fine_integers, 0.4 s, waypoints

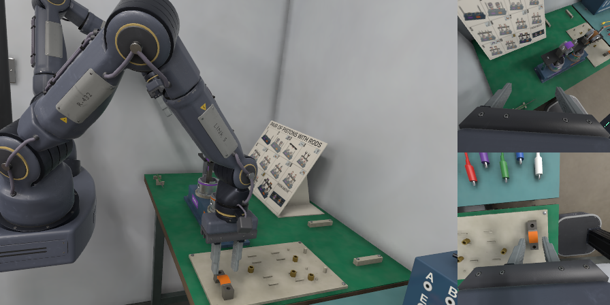R 431 -329 59, 0 0 -100, -100 3 0, 35. L 451 284 298, 47 -32 -82, -57 -82 0, 92. Base. Camera 152 -910 484, 39 88 -25, 92 -38 10
43132,-32931,5912,-21855,22481,12,3484,45088,28418,29776,27093,-8444,8546,9173,0,0,0

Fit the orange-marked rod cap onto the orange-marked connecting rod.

43282,-32802,3562,-21918,22546,-14,3485,45083,28424,29773,27091,-8443,8546,9173,-2,0,0
